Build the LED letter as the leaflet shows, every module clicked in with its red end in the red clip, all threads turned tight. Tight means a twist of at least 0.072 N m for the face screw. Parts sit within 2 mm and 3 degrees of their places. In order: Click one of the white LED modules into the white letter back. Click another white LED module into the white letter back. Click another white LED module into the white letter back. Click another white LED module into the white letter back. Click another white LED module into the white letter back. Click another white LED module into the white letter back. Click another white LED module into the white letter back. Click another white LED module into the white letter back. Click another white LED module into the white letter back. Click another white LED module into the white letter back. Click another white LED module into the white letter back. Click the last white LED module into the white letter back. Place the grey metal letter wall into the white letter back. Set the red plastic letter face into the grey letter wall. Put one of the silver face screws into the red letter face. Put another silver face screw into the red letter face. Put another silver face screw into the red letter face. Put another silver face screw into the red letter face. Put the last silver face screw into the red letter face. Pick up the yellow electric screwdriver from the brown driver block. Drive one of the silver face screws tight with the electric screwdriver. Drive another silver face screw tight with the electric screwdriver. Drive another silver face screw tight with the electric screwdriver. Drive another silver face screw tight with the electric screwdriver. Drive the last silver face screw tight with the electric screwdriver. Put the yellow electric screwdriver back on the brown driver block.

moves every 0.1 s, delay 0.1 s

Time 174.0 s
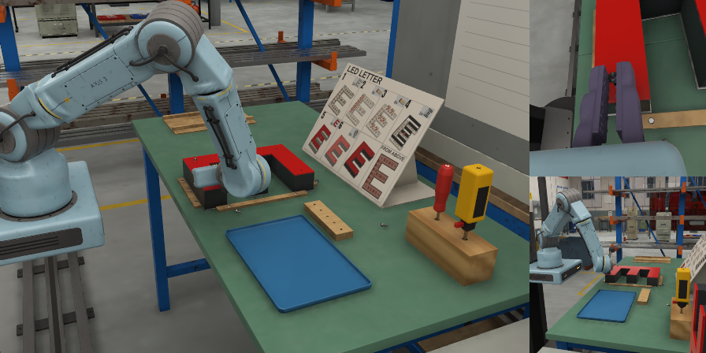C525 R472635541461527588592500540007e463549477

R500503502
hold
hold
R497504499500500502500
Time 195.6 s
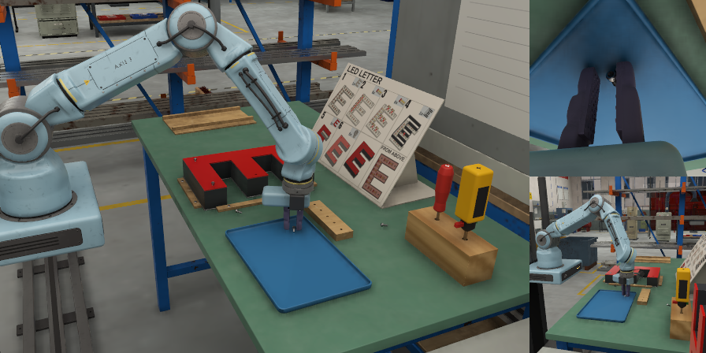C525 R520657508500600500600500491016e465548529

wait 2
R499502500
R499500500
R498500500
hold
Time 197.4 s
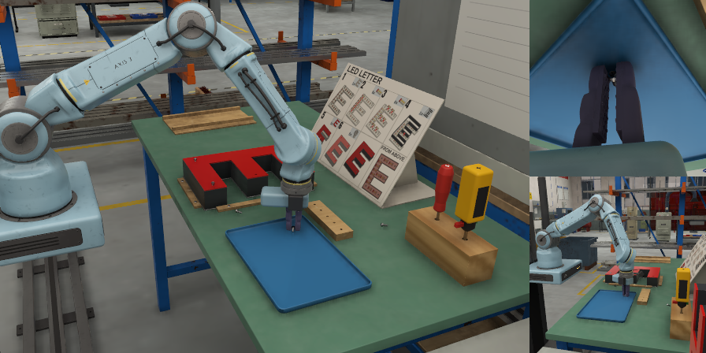C525 R519657508499600500600501491007e463547529

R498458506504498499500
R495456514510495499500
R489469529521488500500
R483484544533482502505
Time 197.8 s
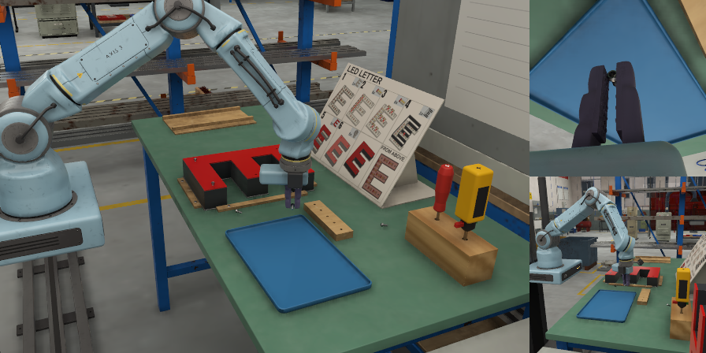C525 R518639513501599511600500497008e457534522

R480493551538480505500
R478494554540479507500
R477495554540478510500
R478495551539479513500
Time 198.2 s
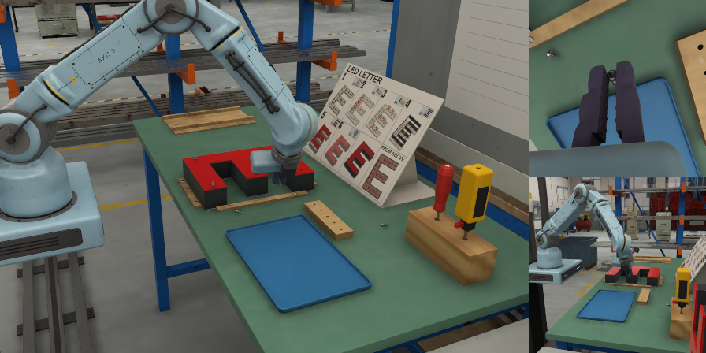C525 R509636535482578560596501527008e462538505

R477495549537480516500
R478496545534481517500
R483503534527484515500
R489509521517490511500
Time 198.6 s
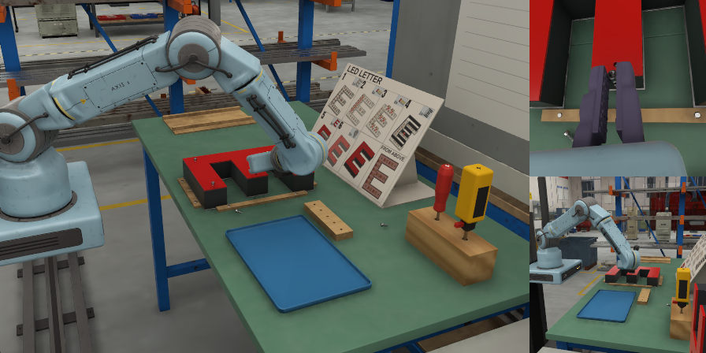C525 R499634555449533579584500554008e472560499

R494508511509495506500
hold
hold
hold
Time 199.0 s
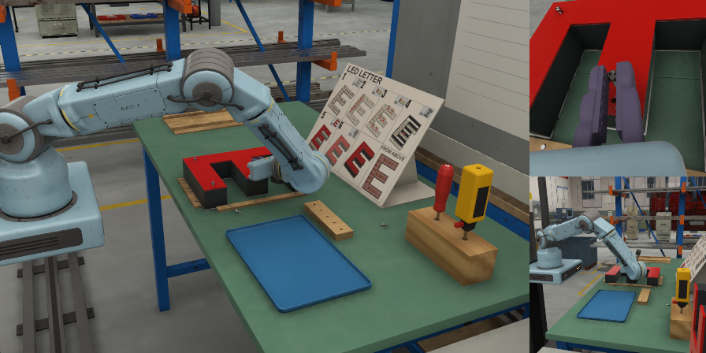C525 R497636559442520579580500560008e474566499

R499507497
R498512494
R498511495
R499506498
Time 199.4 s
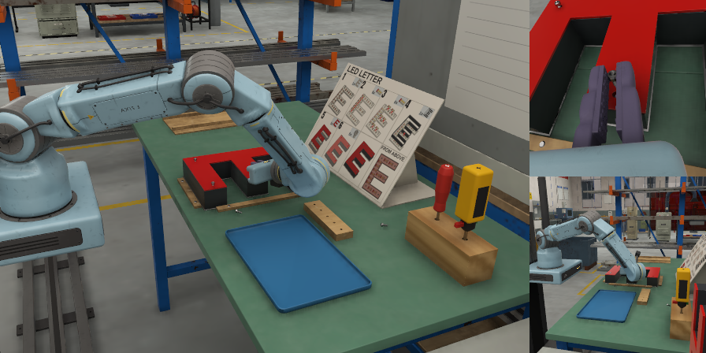C525 R497639558442520579580500559008e475569498

R500503500
R500503500
R500503500
R500503500
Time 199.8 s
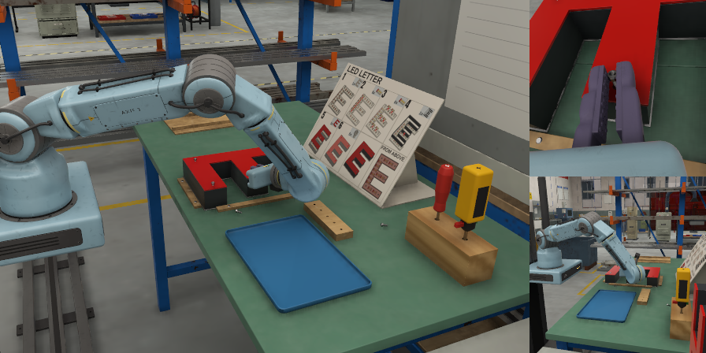C525 R497641558442520579580500560008e475570498

hold
hold
R500501500
R500497501
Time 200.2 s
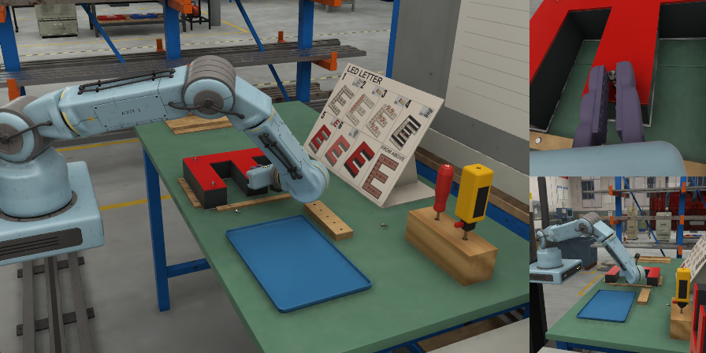C525 R497641557442519579580500560008e475570498

R503493502
R505490504
R503493503
hold
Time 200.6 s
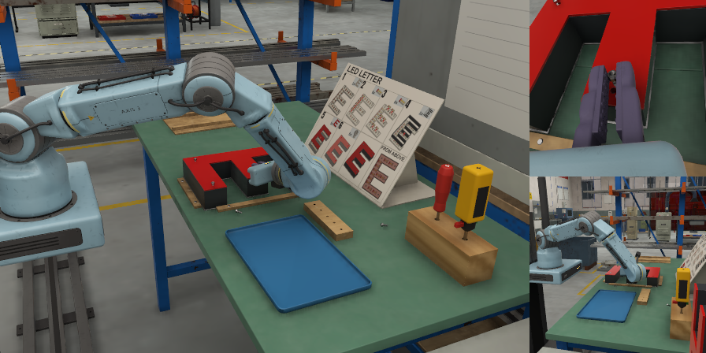C525 R498638559442520579580500560008e475568499

hold
hold
R498503497
R495505494
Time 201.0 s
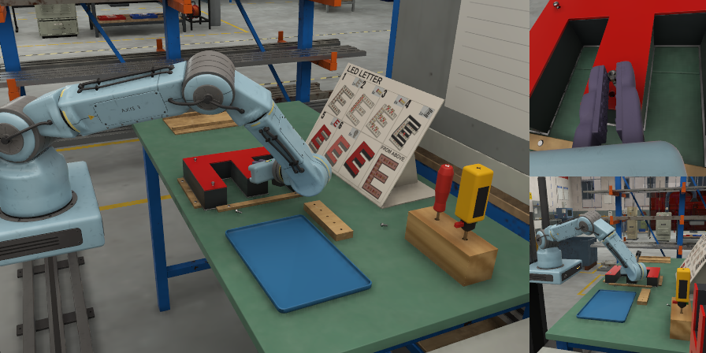C525 R498638558442520579580500560008e475568498

R496506495
R498505498
R500504500
R500503500
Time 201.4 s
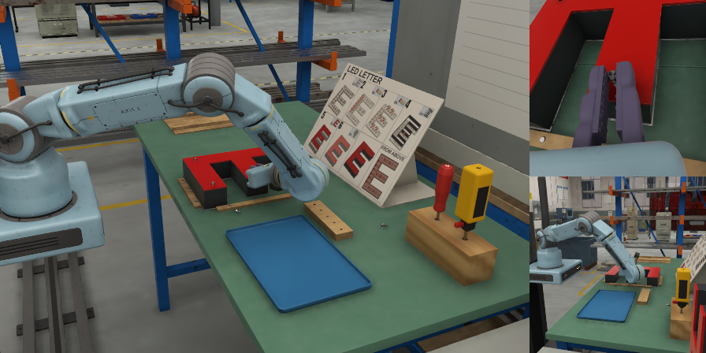C525 R496640557442520579580500560008e475569497

R500503500
R500503500
hold
R500501500
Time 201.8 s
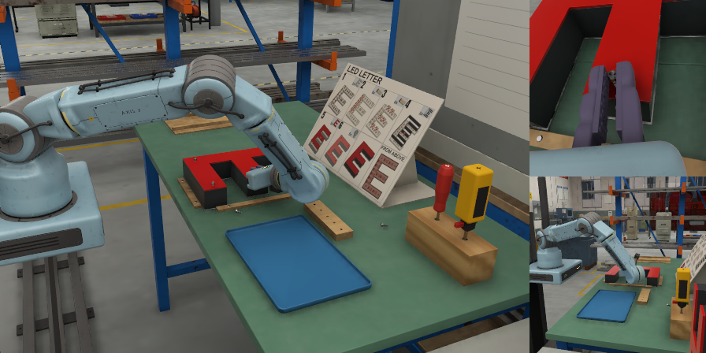C525 R496641557442520579580500560008e475570497

hold
hold
hold
R500501501
R500502501
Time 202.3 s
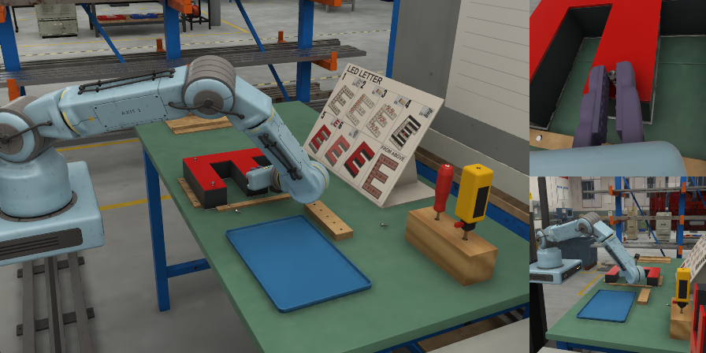C525 R496641557442520579580500560008e475570497

R500502500500500500510
R499501500500500500508
hold
R500500500
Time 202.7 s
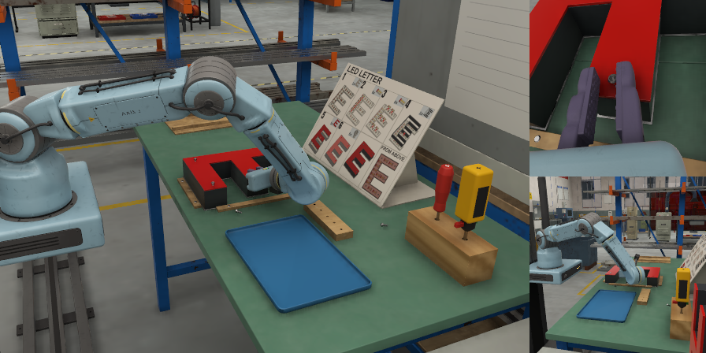C525 R496642557442520579580500560016e475570497

hold
R501499501
R502499502
R502498501
R501497500
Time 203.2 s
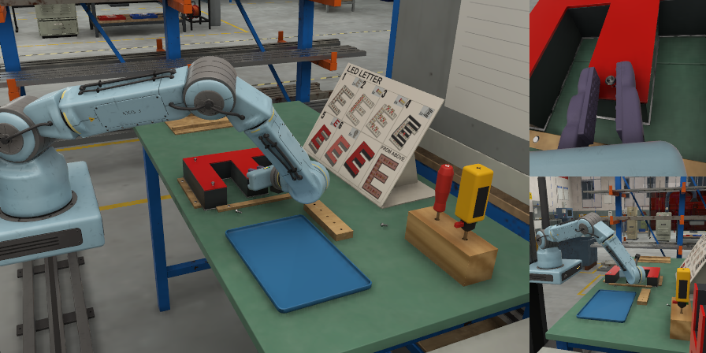C525 R497641558442520579580500560016e475570498

R501494500
R501492501
R501491502
R502492502
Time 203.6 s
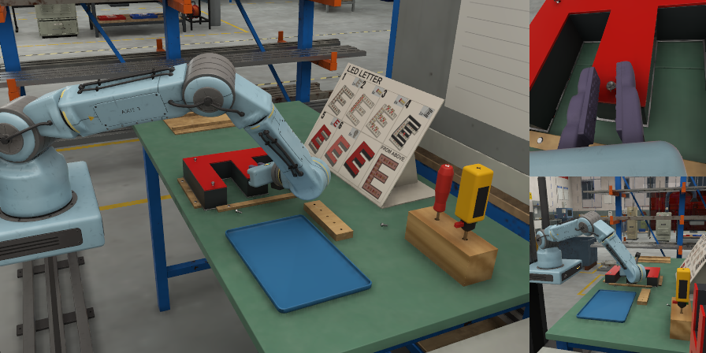C525 R497638558442520579580500560016e475568498

R502495501
hold
hold
R496496495496491497506
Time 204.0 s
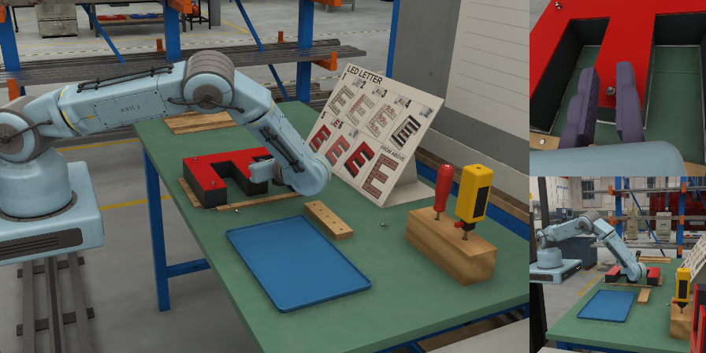C525 R498637558440521578579500561016e475567498

R492492490491481492500
R489494485488472486500
R487499481487465481500
R488502479488462479500
